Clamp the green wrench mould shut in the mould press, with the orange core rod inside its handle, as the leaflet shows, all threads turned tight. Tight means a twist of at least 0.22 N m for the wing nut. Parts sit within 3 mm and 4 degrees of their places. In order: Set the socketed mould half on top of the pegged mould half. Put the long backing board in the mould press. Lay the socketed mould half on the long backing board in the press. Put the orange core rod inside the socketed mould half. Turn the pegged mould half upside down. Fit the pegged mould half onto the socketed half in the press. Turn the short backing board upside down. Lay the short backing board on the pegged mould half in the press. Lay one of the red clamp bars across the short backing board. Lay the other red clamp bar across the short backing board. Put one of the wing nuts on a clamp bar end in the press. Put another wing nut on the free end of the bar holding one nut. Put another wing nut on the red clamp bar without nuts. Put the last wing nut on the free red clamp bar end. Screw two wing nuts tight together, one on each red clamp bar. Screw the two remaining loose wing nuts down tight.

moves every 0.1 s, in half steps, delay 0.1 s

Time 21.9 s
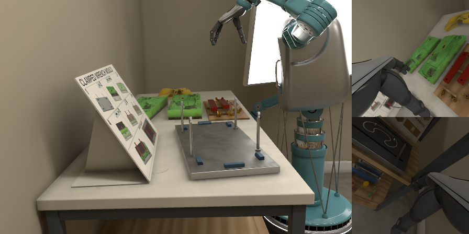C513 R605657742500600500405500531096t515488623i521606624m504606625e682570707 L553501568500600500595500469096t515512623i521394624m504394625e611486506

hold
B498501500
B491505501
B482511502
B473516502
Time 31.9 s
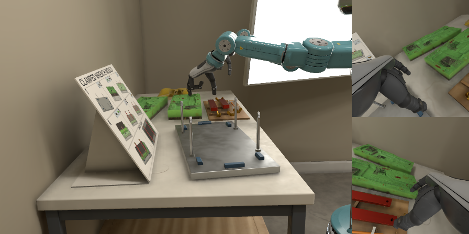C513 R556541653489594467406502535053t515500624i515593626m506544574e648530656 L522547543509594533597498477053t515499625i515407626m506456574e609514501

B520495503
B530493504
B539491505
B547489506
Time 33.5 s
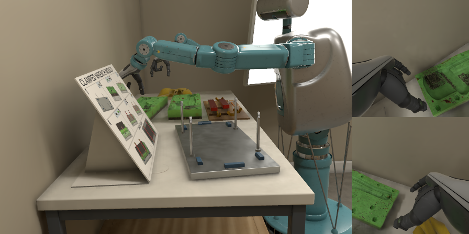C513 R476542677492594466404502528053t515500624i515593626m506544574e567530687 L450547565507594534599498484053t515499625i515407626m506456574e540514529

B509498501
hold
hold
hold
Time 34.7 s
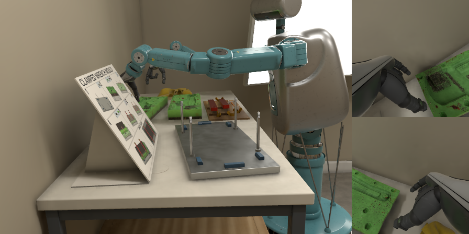C513 R471554677492594466404502527053t515500624i515593626m506544574e564538689 L446556565506594534599498486053t515499625i515407626m506456574e537520527

hold
R500500500
hold
hold
hold
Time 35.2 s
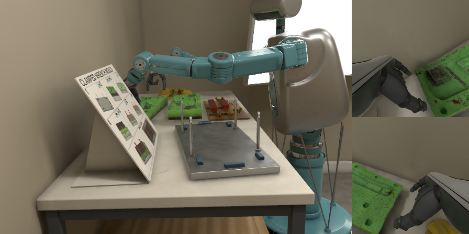C513 R471560676492594466404501527053t515500624i515593626m506544574e566542689 L447560564506594534599499486053t515499625i515407626m506456574e537523526

R505526485 L507528498
R507554469 L511556497
R505568470 L508570500
R501562484 L505560506
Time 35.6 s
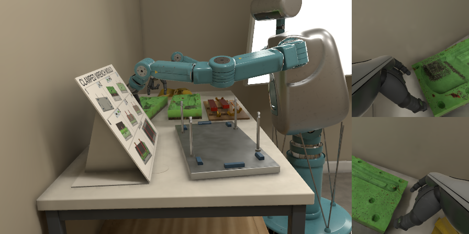C513 R472568672492594466404502527053t515500624i515593626m506544574e567546688 L449568564506594534599498486053t515499625i515407626m506456574e538526524

R500540487 L502534513
R496514484 L504510516
R494500477 L506502521
R494500471t503501500 L506502527500500500500
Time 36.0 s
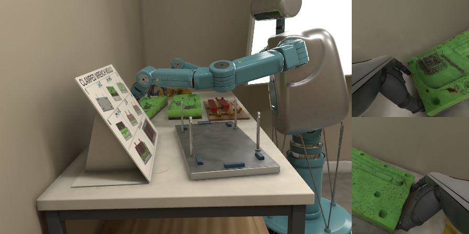C513 R472574670492594467404502527054t511500624i515593626m506544574e568550686 L449574566506594534599499486053t512499625i515407626m506456574e539530524

R495502469 L505502531t506501500
R493504469t508501501 L505504531t508501500
R494504467t512501501 L505504531t508501500e499496504
R494504465t514501502i503500500 L505502533t513501501
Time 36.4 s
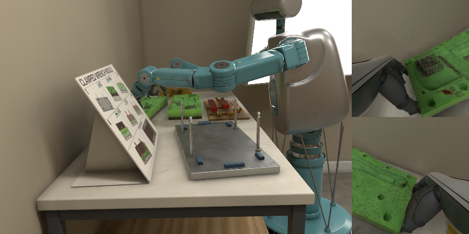C513 R471574667492594468404502527054t505500623i511593625m506544574e567549684 L450574569506594533599499486052t506499623i513407625m506456574e539531525

R495504463t516502502 L505502533t515502501i503500500
R493504460498498501500t518502502i504500500 L506502533t517502501
R493504460t519502502 L506502535t518501501
R494504458t521503502i505500501 L505502533t520501501i504500500
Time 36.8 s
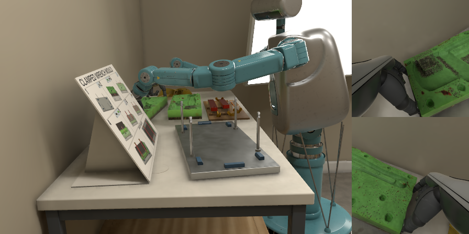C513 R471574666493595469404502528054t504500623i511594625m506544574e567549683 L450574571506594532599499486052t505499623i512407625m506456574e539530525

R493498460t523503502i506499501 L503496530t521501501
R493490462t524503502 L504486528t523501501i505500501
R495474463t526503501i507499501 L504466528t523501501
R496454465t527503501 L506442529t525502501i506500502
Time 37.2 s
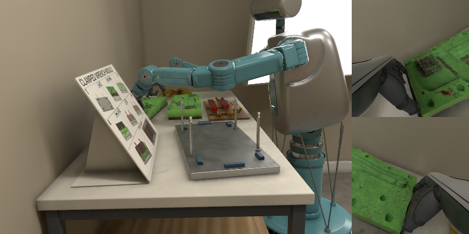C513 R470574665494595469404503528053t504501623i512594625m506544574e566548682 L451574571507595532599498486052t506498623i513406625m506456574e539530525

R501424475494496505500t529502501i508498502 L522416538506498502500t526502500
R511404485494494506500t530501500i508497501 L544404547506494502500t527502500
R519400493494492505500t530501500i508496501 L560404556506492502500t520502500i505501500
R525402501494488505500t528501500i508496501 L569410561506490502500t512500501i503499500
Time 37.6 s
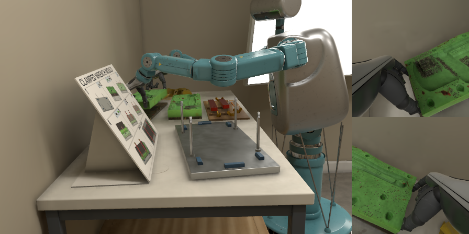C513 R472561666495595469403503525052t505502624i514595625m506544574e565544683 L455559573505595532599498490053t506499624i513406626m506456574e540525520

R530400505494486505500t528501500i508496501 L575410563506490500500t510500501m500500499e507462477
R532404506494486505500t529501500i508495501e497462530 L575412561506490500500t510500501i503500500
R527416500495488503500t529502500e498458533 L567422554506494502500
R521434494495490503500t530502500e497464522 L554436548505496504500
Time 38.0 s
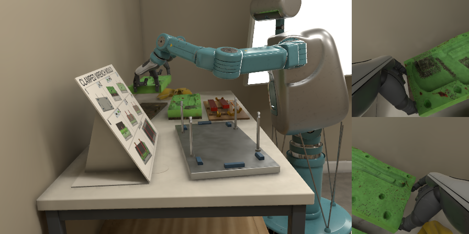C513 R478544674496595468401502517053t509501624i516594625m506544574e565538690 L469544579502595532600498499051t501496623i511404625m506456573e542518513

R511458485 L534458540
R503474476t530503499i506496501 Li504503501m500500499
hold
Ri504496502
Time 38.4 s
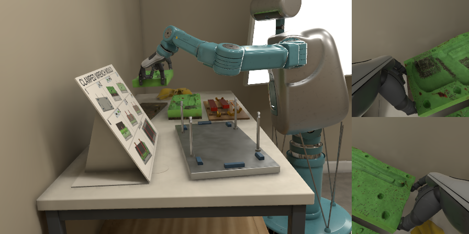C513 R480539676497595468401502514054t510500624i517593625m506544574e565534695 L473539581502595532600497503051t500496623i511404624m506456573e543515512

B499501500
Rt530504498 Lm500500501 B493506500
Rt530504499i504497501 B483516500
Rt513502501i501501500 B473526501
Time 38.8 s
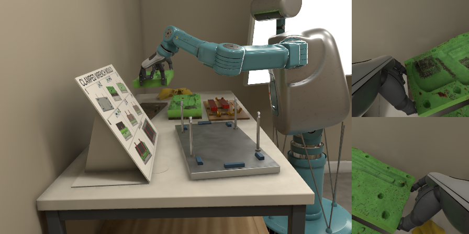C513 R481540674497595468401502514053t511500624i516593626m506544574e566534694 L474539579502595532600497503051t500495623i511404624m506456573e543515511

R504480466495498503500t507502501i500501499m500500499 B465534502
Rt506502501i500501500 B462537502
Rm500500498 B463536501
Rt511500501i504499501 Lt514503502 B468531501
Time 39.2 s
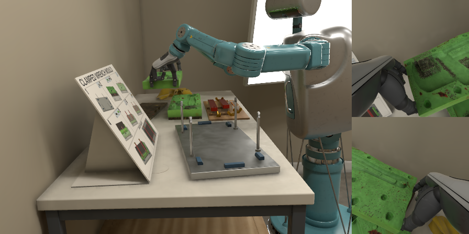C513 R494539654497595468401502513052t504503623i511596625m506544574e577534677 L487539561502594533600497503051t501496623i511404624m506456573e555515494

B476523501
L504486526503506503500 B488512500
hold
R498488480
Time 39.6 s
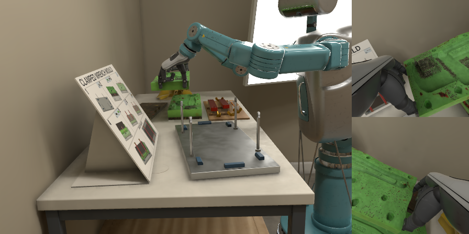C513 R501539644497595468401502514052t503503623i511596625m506544572e586534664 L495539550501594533600497503051t501497623i511405625m506456573e564515482

hold
L510482522t514502501i504503501m500500499
hold
hold
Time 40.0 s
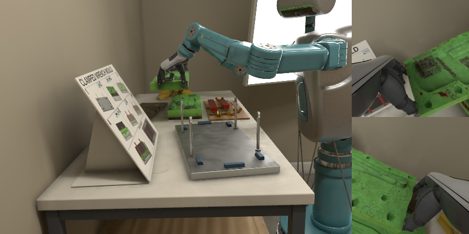C513 R500539645497595468401502515052t502504623i511597625m506544572e585534664 L494539551502595532600497503051t502497623i511405625m506456573e564515482

hold
hold
R515484492 L521484542i504502501
R527486513 L536486561
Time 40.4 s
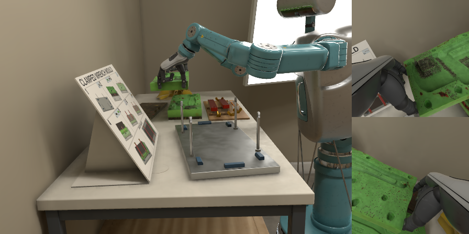C513 R501539645497595468401502514052t502504623i511597625m506544572e585534664 L494539551501595532600497503051t501497623i511405625m506456572e564515482

R542488534 L549486580
R550490542 L555488588m500500501
R550494542499494504500 L555494588
R543500536 L549502580
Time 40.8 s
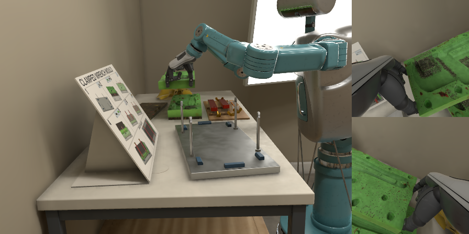C513 R509540657497595468401502515052t502504623i511597625m506544572e591538672 L503540563501595532600498503051t502497623i511405625m506456573e562515486

R530518518 L534520559
R515538498 L520538537e497516510
R505552485 L511548524
R502552480 L508548521
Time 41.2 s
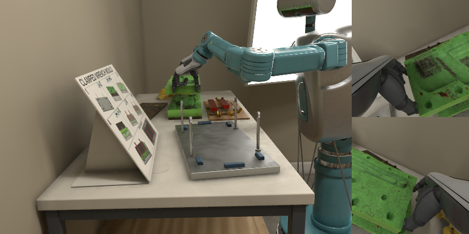C513 R515548664497595468401502514052t503504623i511597625m506544572e597545678 L508548570501595532600498502051t502497623i511405625m506456573e561518489

R500544479 L508542521
R500532479 L508528521
R500512479 L509508519
hold
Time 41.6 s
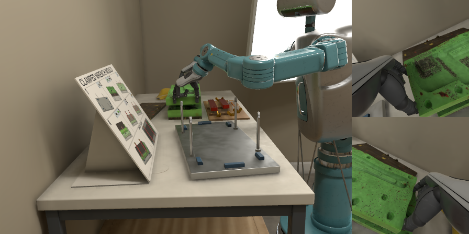C513 R515559664497595468401502514052t503504623i511597625m506544572e601551677 L508559570501595532600498502051t502497623i511405625m506456573e561524488

hold
R500498479 L506498521
R500510479 L504510520
R498512479 L504512520
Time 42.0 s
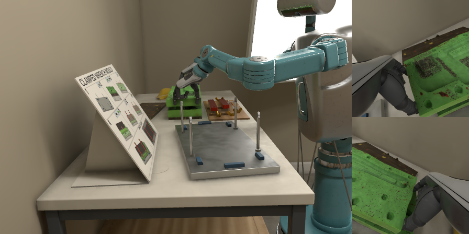C513 R515561664497595468401502514052t503504623i511597625m506544572e602552677 L508561570501595532600498502051t502497623i511405625m506456573e562525488

R498508479 L506506521
R500508479 L507504519
R500508479 L507504519
R500506479 L507506519
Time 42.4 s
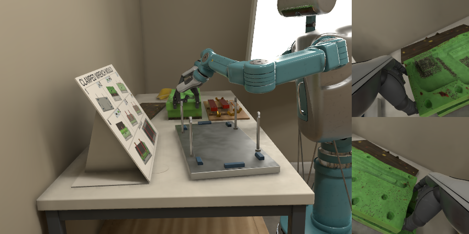C513 R515564664496595468401501514052t503504623i511597625m506544572e603555677 L508564570501594533600499502051t502497623i511405625m506456573e562527488

R500506481
R498504485 L506502514
R499504489 L505502510
R500504494 L505502506
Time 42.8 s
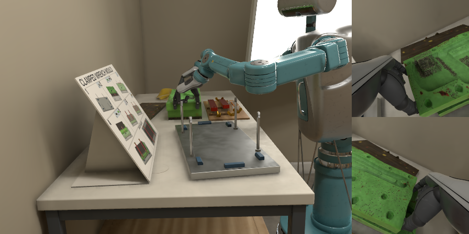C513 R515564665496595468401500513052t504503623i511596625m506544572e603555677 L508565570501594533600499501052t503497623i511405625m506456573e562528487

R501504498 L504500501t510502502
R500504506498494501500t509497501i503499500 L502500494502506501500t509503502i502500501e504494487
R500504513499490504500t508494501i502501500m500500501 L499498489501510502500t508506501i502498500m500500501
R500502519499490502500t506493500i502503500m500500502 L499500483501510504500t508507500i502496500
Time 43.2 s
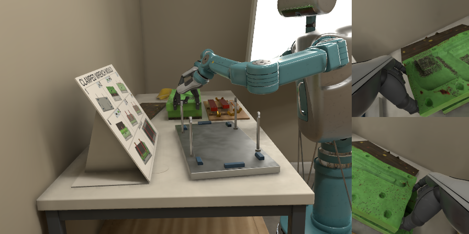C513 R515565666496594467401500510053t510502624i514596625m506544572e604554678 L508565567501594534600499498053t507498624i513405625m506456573e563527485

R502502528499492502500t504493500 L499498477501508502500t507507500
R502496534 L497498470t506506500i502495500
R501494536t501498500 L496496465t503503500i501498500
R501496523 L499498477t501500500
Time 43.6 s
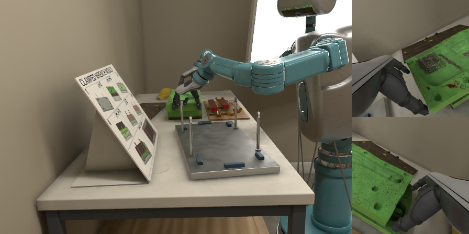C513 R515565673497594467400498505062t515494624i515599625m506544574e604553680 L507565562501594534600501494063t516506624i515400625m506456574e566527480

Lt499499500i500501500
hold
hold
R500456500 L500456500
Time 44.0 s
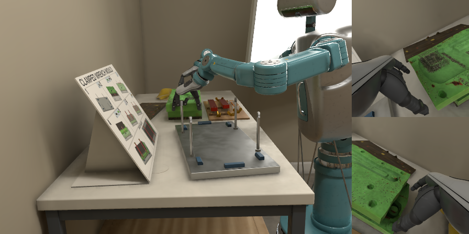C513 R515565675497594467400498505062t515494624i515599625m506544574e604552681 L507565560501594534600501494062t515506625i515401625m506456574e567527478

R500420500 L500418500
R501436498 L502436501
R501480498 L500478500
hold
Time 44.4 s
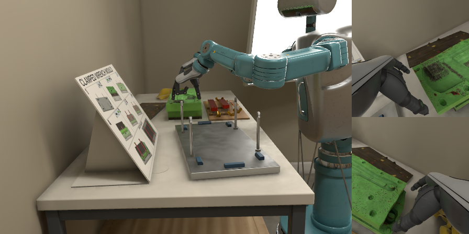C513 R515553674496594467400498506062t515494624i515599625m506544574e602547682 L507553560501594534600501494062t515505625i515401625m506456574e566523478

R500500500
hold
hold
Le501484496
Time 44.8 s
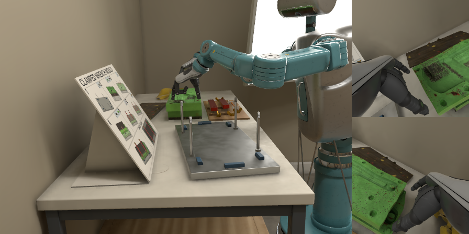C513 R515553674497594467400498505062t515494624i515599625m506544574e601547682 L507553560501594534600501494062t515505625i515401625m506456574e566522478

Le502468494
Le502460494
Le501458496
Le503458497
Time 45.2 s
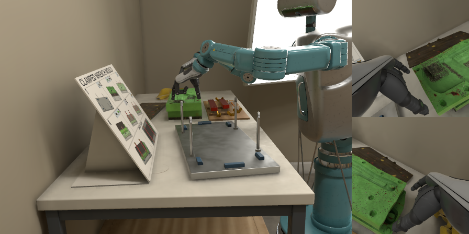C513 R515553674497594467400498505062t515494624i515599625m506544574e601546682 L507553560501594534600501494062t515505625i515401625m506456574e566517478

Le505456497
hold
Le499486502
hold
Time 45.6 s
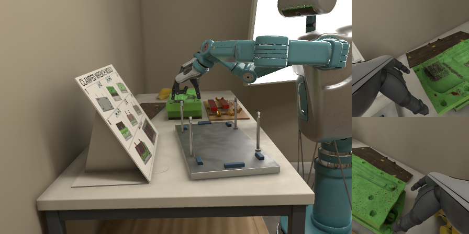C513 R515553674496594467400498505062t515494624i515599625m506544574e602546682 L507553560501594534600501494062t515505625i515401625m506456574e567509477

hold
hold
hold
R484484483500504500500t500506500i500495500 L479490485500502500500t500495500i500506500
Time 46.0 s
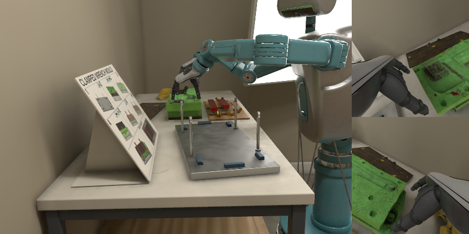C513 R515553674496594467400498505062t515494624i515599625m506544574e601547682 L507553560501594534600501494062t515505625i515401625m506456574e567508477

R469468463500508500500t500502500i500498500m500500499 L455476469500504500500
R464462453501508498500t500502500i500498500m499500500 L436462455500506500500
R464462453501508498500t500502500i500498500m499500500 L424456449500508500500t500499500
R465462456500510500500m500500499 L418452448500510500500t500499500
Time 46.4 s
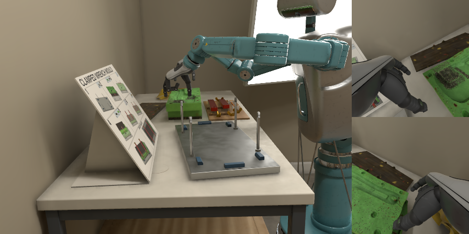C513 R509547667496594467401499510057t516497624i515596625m506544574e596543678 L497547553503594534600500490054t515501625i515407625m506456574e567507477

R465462456500510500500m501500500 L420454448500508500500
R464462455500508500500 L430460455499506502500
R467464458500508500500m500500501 L446470465499504502500
R481478473 L471484479
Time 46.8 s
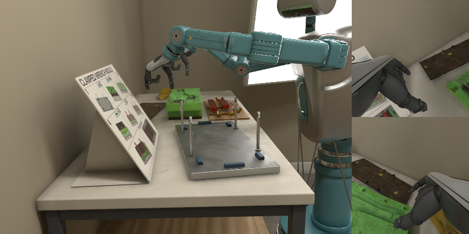C513 R501539657494594467401500517054t516500624i515593625m507544574e589535671 L481538543505594534599500485053t515500625i515407625m506456574e564506483

hold
R500500500
R499500502 L500500500500500500500
hold
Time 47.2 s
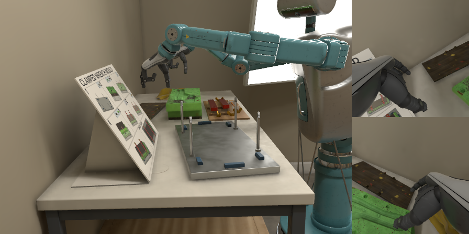C513 R500537655493594467402499519054t516500624i515593625m506544574e587533668 L479537541505594534599501484053t515500625i515407625m506456574e563506486

hold
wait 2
B503497499
B512490498
B525480496
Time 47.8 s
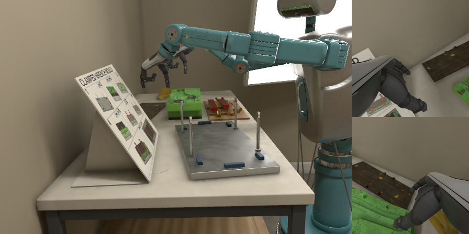C513 R500537656493594467402499519054t516500624i515593625m506544574e586533669 L478537541505594534599500484053t515500625i515407625m506456574e562506486

R496504505500500500500 B535472494
B539468493
B538468494
R501498498 B533472495
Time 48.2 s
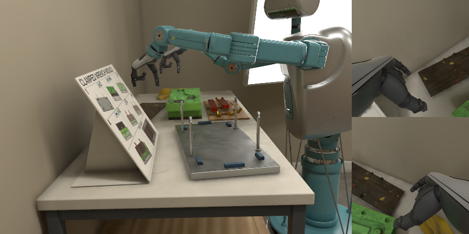C513 R489537672492594468402499520054t516500624i515593625m506544574e577533684 L466537558506594534598500482053t515500625i515407625m506456574e550506501

B524480496
B512491498
hold
hold
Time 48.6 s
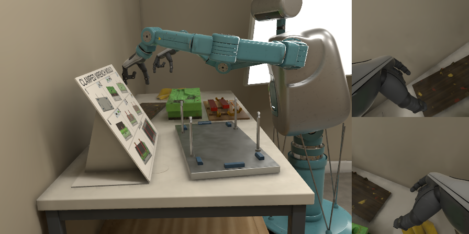C513 R481537686492594467402499521054t516500624i515593625m506544574e569533696 L457537573506594534598500481053t515500625i515407625m506456574e539506514

hold
hold
hold
hold
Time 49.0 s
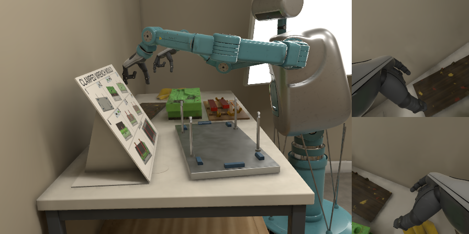C513 R482537685492594468402499521054t516500624i515593625m506544574e569533696 L457537571506594534598500481053t515500625i515407625m506456574e540506514

R492524493 L492524493
R483552486 L484552485
R475578478 L475576478
R473588473 L472588475
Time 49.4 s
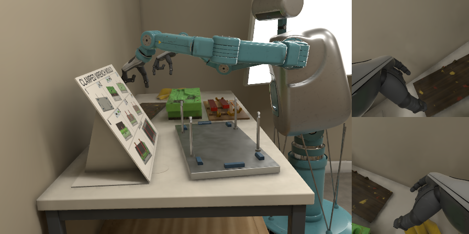C513 R480542684492594468402499521054t516500624i515593625m506544574e569535695 L456542570506594534598500481053t515500625i515407625m506456574e539509514

R471594472 L470594474
R470594474 L471594472
R474580475 L474580477
R481560481 L481562481
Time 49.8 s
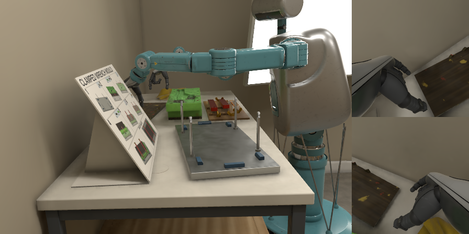C513 R474562678492594468402499521054t516500624i515593625m506544574e569542689 L449562564506594534598500481053t515500625i515407625m506456574e538519517

R490534491 L490532491
L497512497
hold
hold
